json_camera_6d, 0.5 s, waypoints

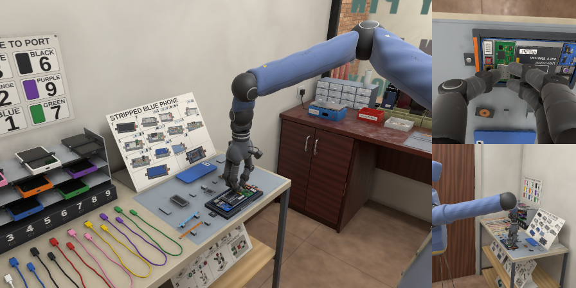R 84 142 1097, 1 91 42, -70 30 -64, 9, tips 0 -16 176, 15 15 178, -15 15 178. Base. Camera 636, -1 -91 -42
{"arm": {"position": [0.084, 0.142, 1.097], "rotation": [0.710, 0.295, -0.640, -0.704, 0.304, -0.642], "gripper": 0.009, "thumb": [0.000, -0.016, 0.176], "index": [0.015, 0.015, 0.178], "middle": [-0.015, 0.015, 0.178]}, "base": [0.000, 0.000, 0.000]}

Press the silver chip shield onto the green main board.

{"arm": {"position": [0.084, 0.137, 1.095], "rotation": [0.710, 0.294, -0.640, -0.704, 0.304, -0.641], "gripper": 0.010, "thumb": [0.000, -0.017, 0.177], "index": [0.015, 0.015, 0.178], "middle": [-0.015, 0.016, 0.178]}, "base": [0.000, 0.000, 0.000]}
